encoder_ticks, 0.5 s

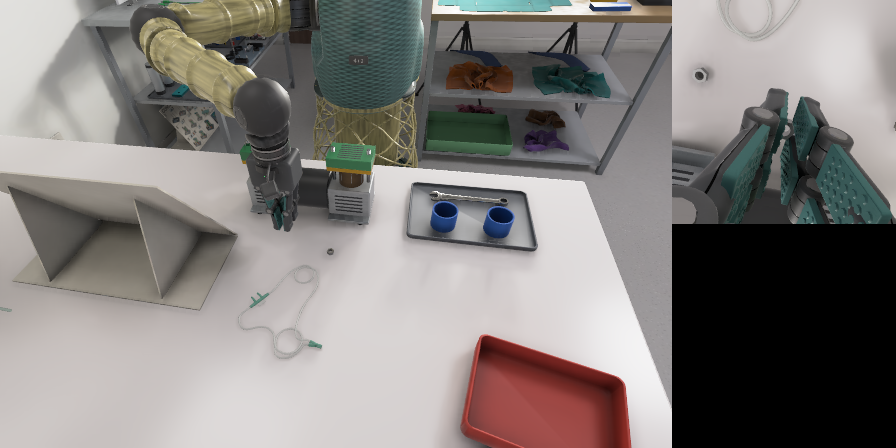R joints 101 26 83 77 100 90 -122, 882 -77 90, 0 0 -100, -14 -99 0, 8. Torso joints 434. Base. Camera 1398 125 603, -69 -14 -71, -14 99 -5
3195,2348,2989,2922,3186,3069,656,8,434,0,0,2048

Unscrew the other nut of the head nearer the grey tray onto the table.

3153,2343,2958,2893,3164,3016,788,0,434,0,0,2048
